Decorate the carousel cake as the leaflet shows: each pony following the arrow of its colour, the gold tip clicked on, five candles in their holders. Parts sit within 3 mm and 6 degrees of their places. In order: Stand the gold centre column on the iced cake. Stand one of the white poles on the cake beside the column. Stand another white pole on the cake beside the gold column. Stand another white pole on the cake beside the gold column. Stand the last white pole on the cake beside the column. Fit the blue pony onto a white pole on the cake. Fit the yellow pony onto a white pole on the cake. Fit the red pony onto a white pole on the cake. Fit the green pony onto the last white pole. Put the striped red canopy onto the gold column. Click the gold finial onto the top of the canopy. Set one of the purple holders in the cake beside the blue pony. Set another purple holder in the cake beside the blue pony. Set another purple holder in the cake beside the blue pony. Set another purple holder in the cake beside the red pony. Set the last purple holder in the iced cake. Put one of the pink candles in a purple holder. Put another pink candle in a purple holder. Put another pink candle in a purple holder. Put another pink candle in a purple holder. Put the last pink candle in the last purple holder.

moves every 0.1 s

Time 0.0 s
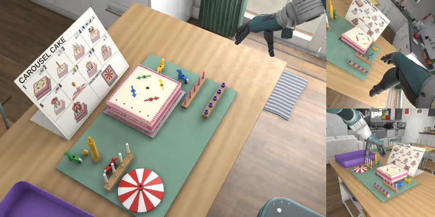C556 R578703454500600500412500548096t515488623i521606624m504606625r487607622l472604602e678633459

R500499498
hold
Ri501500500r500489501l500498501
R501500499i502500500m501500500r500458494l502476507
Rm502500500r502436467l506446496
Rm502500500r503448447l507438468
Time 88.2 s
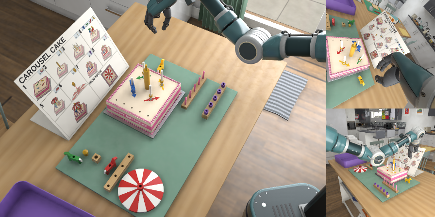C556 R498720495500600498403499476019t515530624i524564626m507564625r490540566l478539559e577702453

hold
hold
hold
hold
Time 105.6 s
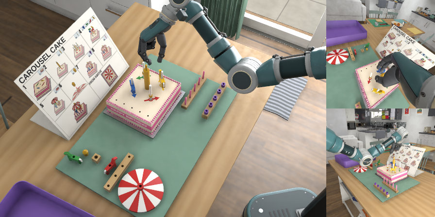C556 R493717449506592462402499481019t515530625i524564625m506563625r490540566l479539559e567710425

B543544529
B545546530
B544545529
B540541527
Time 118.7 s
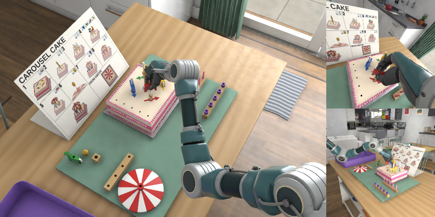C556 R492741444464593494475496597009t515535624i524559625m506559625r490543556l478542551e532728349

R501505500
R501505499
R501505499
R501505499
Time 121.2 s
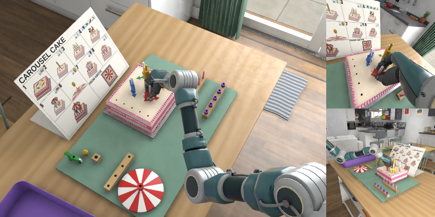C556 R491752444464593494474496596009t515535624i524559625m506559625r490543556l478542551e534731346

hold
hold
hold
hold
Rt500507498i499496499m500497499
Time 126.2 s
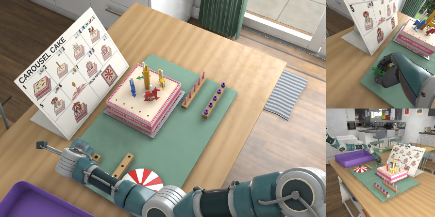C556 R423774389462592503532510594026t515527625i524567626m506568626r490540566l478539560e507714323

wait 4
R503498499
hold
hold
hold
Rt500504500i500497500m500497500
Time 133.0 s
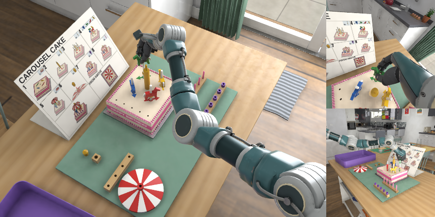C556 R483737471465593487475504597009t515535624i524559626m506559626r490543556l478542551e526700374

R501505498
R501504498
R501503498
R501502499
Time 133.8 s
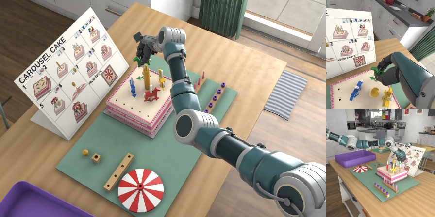C556 R483739471464593487475504597009t516535624i524559626m506559625r490543556l478542551e526700374

R501504498
R500505498
R500507497
R500509497
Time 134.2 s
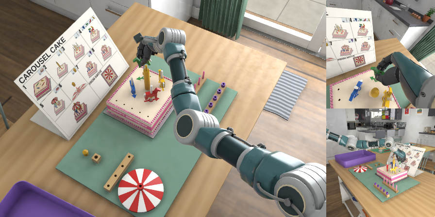C556 R483740471464593487476504597009t516535624i524559626m506558625r490543556l478542551e527700374

R500499498500500500500
Rt499514496
hold
hold
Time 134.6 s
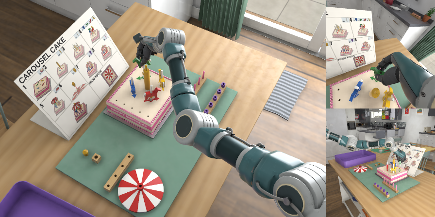C556 R482740471464593487475504597009t515535625i524559626m506559625r490543556l478542551e526701374

R502498498
hold
R501499498
R501500498
R501500497
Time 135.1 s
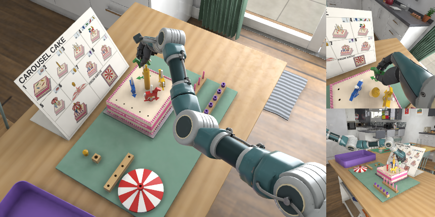C556 R482740471464593487475504597009t515535625i524559626m506559625r490543556l478542551e526701373

R501501498
R501501498
R502501499
R502501498
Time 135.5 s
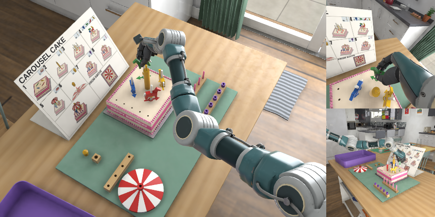C556 R483740471464593487475504597009t515535625i524559626m506559625r490543556l478542551e526701373

R501502498
R501503498
R501505499
R501507499
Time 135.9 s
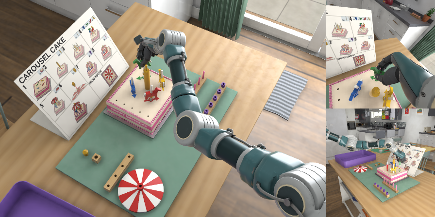C556 R483741471464593488476503597009t516535625i524559626m506559625r490543556l478542551e527701373

R501499498
R500498497
hold
hold
hold
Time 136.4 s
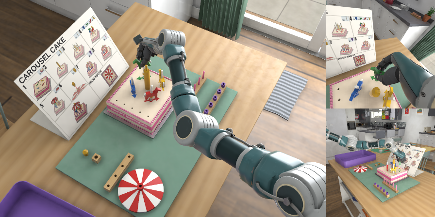C556 R483741471464593487475504597009t515535625i524559626m506559625r490543556l478542551e527701373

hold
R501492499
R501484499
R501480499
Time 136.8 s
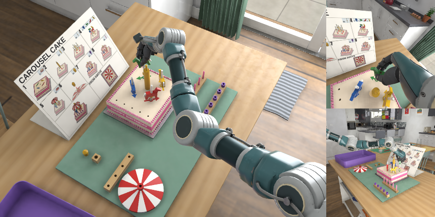C556 R482738471464593487475504597009t515535625i524559626m506559626r490543556l478542551e526701373

R502483498
R501490498
hold
hold
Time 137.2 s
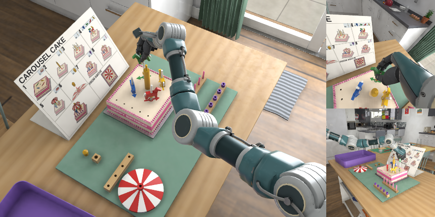C556 R483734471465593487475504597009t515535625i524559626m506559626r490543556l478542551e526700374

hold
R502499498500500501500
R502501499499501503500
R503503499498502505500
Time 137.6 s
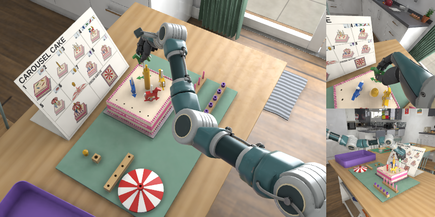C556 R483734471462591487476504597009t515535625i524559626m506559626r490543556l478542551e526700374

R503503500498502506500
R503503500498502505500
R502504499499502503500
R502505498
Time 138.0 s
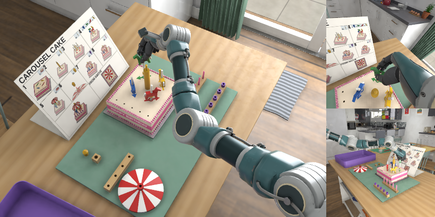C556 R483736471456589486479505598009t515535625i524559626m506559626r490543556l478542551e526700374

R501505498
R501505498
R501505498
R501504498
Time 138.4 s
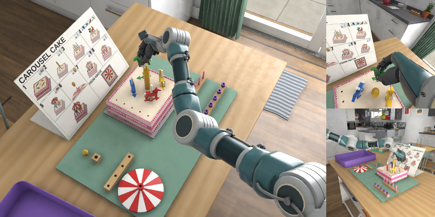C556 R483739471456589486479505598009t515535625i524559626m506559626r490543556l478542551e526701373

R501502499
R501501499
R501501498
R501501498
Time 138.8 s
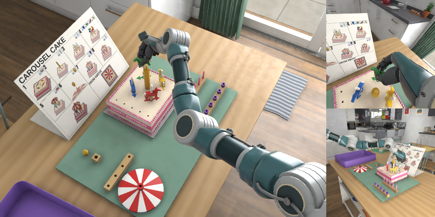C556 R483740471456589486479505598009t515535625i524559626m506559626r490543556l478542551e526701373

R501501498
R501501499
R501502499
R501504498
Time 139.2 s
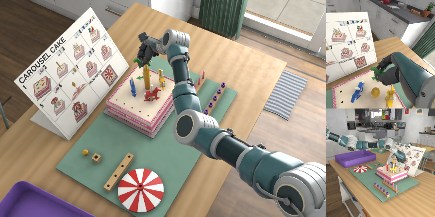C556 R483741471456589486479505598009t515535625i524559626m506559626r490543556l478542551e527701373

R501504498
R501505498
R501505498
R501506498
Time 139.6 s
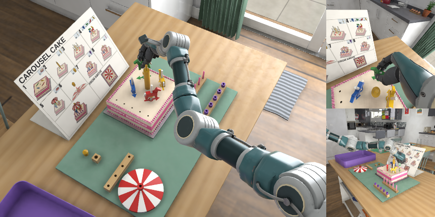C556 R483743471456589486479505598009t515535625i524559626m506559626r490543556l478542551e527702373

R501506498
R501505498
R501505498
R501505499
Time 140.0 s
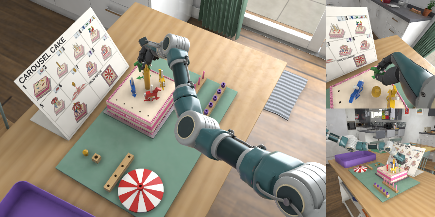C556 R483746471456589486479505598009t515535625i524559626m506559626r490543556l478542551e528703373

R501505499
R501505498
R501505498
R501506498
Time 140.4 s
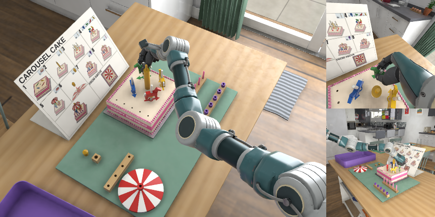C556 R483748471456589486479505598009t515535625i524559626m506559626r490543556l478542551e528703373

R502505498
R502505498
R501505498
R501505498
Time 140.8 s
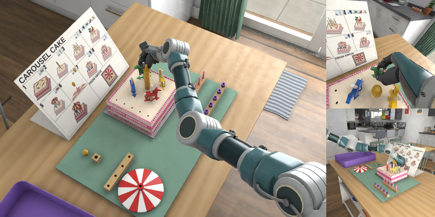C556 R483751471456589486479505598009t515535625i524559626m506559626r490543556l478542551e529704374

R501505498
R502505498
R501504498
R501503498
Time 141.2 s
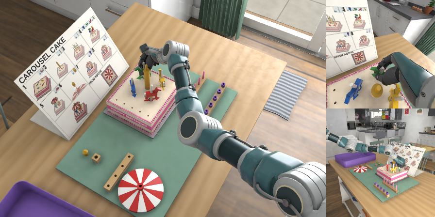C556 R483753471456589486479505598009t515535625i524559626m506559626r490543556l478542551e530704374

R501502498
Rt499513495i499494498
R501501498
hold
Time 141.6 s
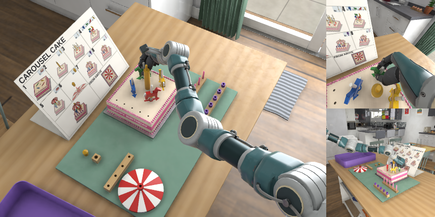C556 R483753471456589486479505598009t515535624i524559626m507559626r490543556l478542551e530704374

hold
hold
R501500498500499500500t500511497i499495499m499495498
Rt500504499i500498499m500498499
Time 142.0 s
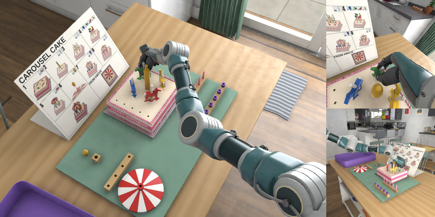C556 R483753471456589486478505597010t515535624i524559626m506559626r490543556l478542551e530704374

Rt500499500i500501500m500501500
Rt500499500
Rt500498500i500502500m500502500
Rt500498500i500503500m500502500
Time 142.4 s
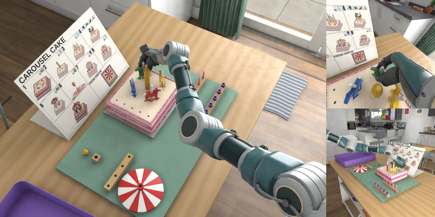C556 R483754471456589485478505597014t515532624i524561626m506561626r490543556l478542551e530704374

Rt500497500i500503500m500503500
Rt500498500i500503500m500503500r500499502l500499501
Rm500502500r500497503l501497503
Rr500498506l500499504
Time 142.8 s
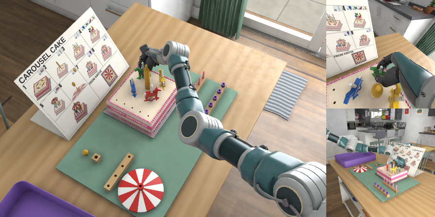C556 R483754471456589485478505597019t515530624i524564626m506564626r490541558l478540553e530704374

R501498498r500499504l500499503
R501486498r500500503l501499506
R501472498500501501500r500501504
R501456497
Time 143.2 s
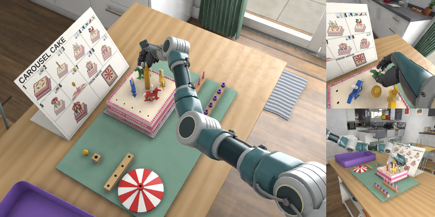C556 R483746471455588486479505598019t515530624i524564626m506564626r490541563l479539559e529703373

R501449495500500500500r500500502
R501447490500499499500r500499502
R501452483500499498500
R501465472501498497500e487503486
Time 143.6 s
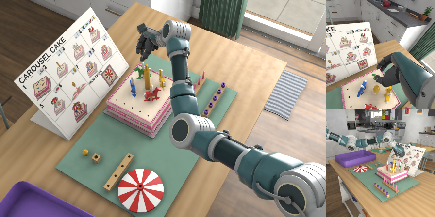C556 R483726467458590486478504597019t515530624i524564626m506564626r491540566l479539559e524701371

R500479462501496496500e487512478
R499495452501495495500
R499507447502495494500
R500516444502495493500
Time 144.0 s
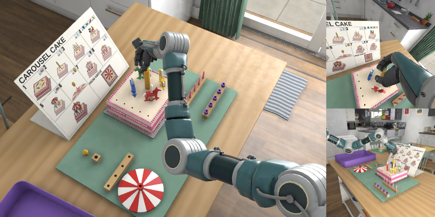C556 R483725447465593487473503596019t515530624i524564626m506564626r491540566l479539559e519710358

R500520444502495493500
R500522445501495494500
R500523446501495494500
R501522446502495494500
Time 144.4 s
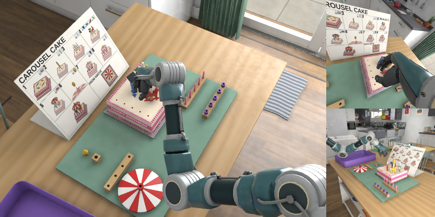C556 R483733425475596488467503594019t515530624i524564626m506564626r491540566l479539559e520723339

R501522445503495494500
R501522446503495494500
R500521446502495494500
R500521446502495494500
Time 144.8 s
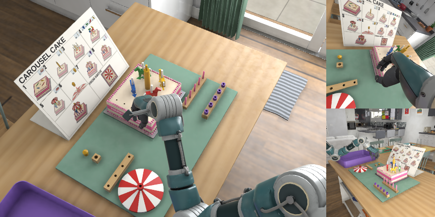C556 R484742402483598491461502592019t515530624i524564626m506564626r491540566l479539559e525732319

R501521446503495494500
R501521446503495494500
R501521447503496494500
R500522447503496495500e536512466
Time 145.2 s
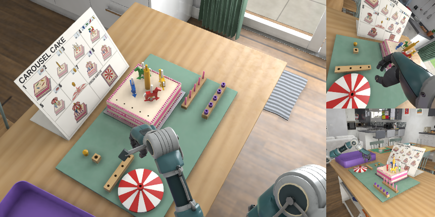C556 R484751380492600495455501589019t515530624i524564626m506564626r491540566l479539559e535737299

R500523448503496495500e549518480
R501525454503496495500e551518492
R501525461502496496500e544513499
R501523473501497497500e534510505
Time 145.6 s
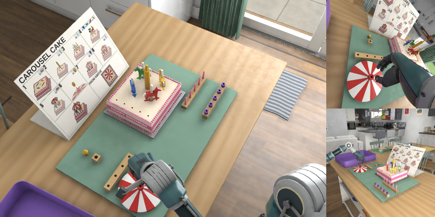C556 R484761363499600500450500587019t515530624i524564626m506564626r491540566l479539559e555743293

R501519484e525507509
R501512493e514504508
Re505502504
hold
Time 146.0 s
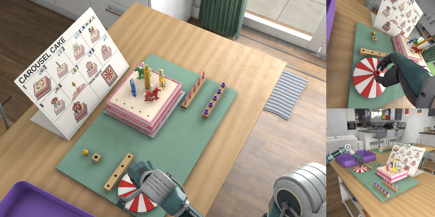C556 R484765360500600499450500587019t515530624i524564626m506564626r491540566l479539559e562745296

hold
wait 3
R501499501
hold
hold
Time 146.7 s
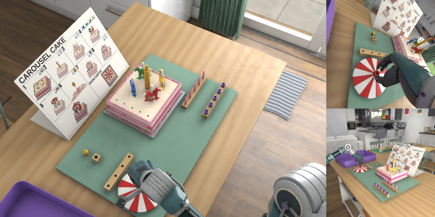C556 R484765360500600499450500586019t515530624i524564626m506564626r491540566l479539559e562745296

hold
Rt500495500i500504500m500504500e502502505
Rt500492500i500507500m500507500
Re505503511
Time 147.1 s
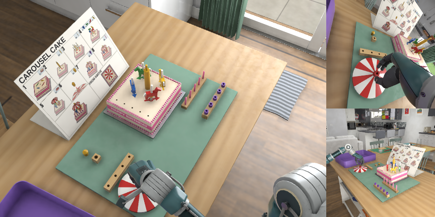C556 R484765360500600499450500587029t515525624i524569626m507569626r491540566l479539559e563746297

R501501500e507503513
R502507501e511504517
R503512501e514504517
R503514501e514504516
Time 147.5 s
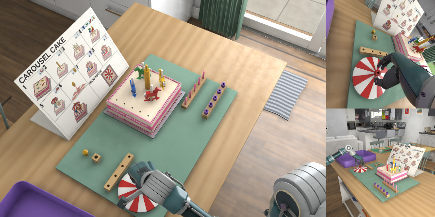C556 R485768361500600499450500587034t515522624i524571626m507571626r491540566l479539559e567747303

R502513500e511503512
R501507500
hold
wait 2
Rt500506500i500494500m500494500
